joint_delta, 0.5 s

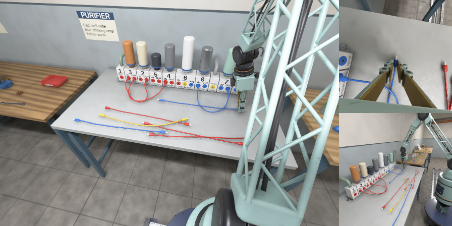R joints 40 34 119 -31 30 111, 487 -491 39, -15 -21 -97, -83 55 0, 15. Torso joints 18. Base. Head -24 45. Camera 55 177 651, 65 -29 -70, -41 -91 0

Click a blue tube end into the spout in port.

R503437486548522267485 B500500500
